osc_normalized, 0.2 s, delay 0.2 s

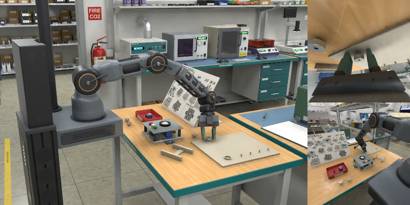R 598 -178 28, -19 -38 -91, 89 -45 0, 39. Base. Camera -352 -1328 666, 47 83 -30, 87 -49 0

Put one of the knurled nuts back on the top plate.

[-0.003, -0.008, 0.080, 0.077, -0.026, 0.155, 0.17, 0.000, 0.000, 0.000]
